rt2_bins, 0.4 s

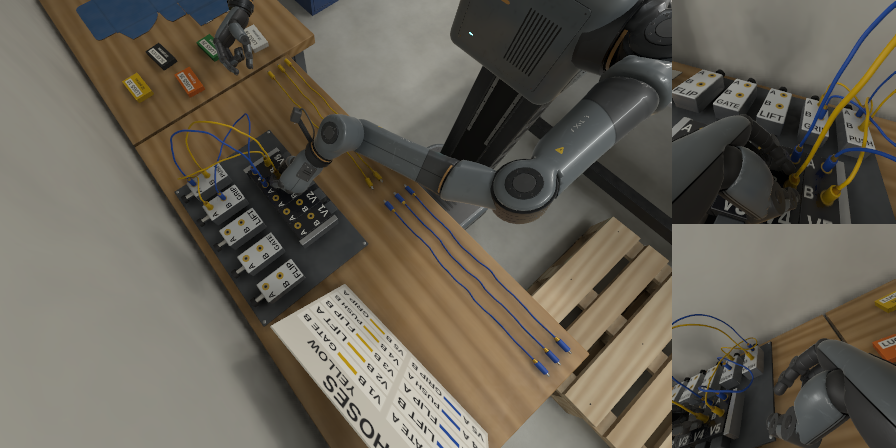R 537 -442 153, 18 86 -48, 92 -32 -23, 10, tips 17 28 123, 25 65 124, 6 44 75, -13 40 67. L 630 -168 69, 16 -67 -72, -86 -45 23, 6, tips 15 -30 123, 25 -60 124, 6 -45 64, -13 -42 57. Base. Camera 729 240 754, -18 -29 -94, -78 62 -5

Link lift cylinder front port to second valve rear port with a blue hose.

0 128 131 128 126 128 128 228 128 128 128 128 128 128 128 128 128 128 128 128 128 131 130 128 128 128 229 128 128 128 128 127 129 128 129 134 128 129 133 128 128 128
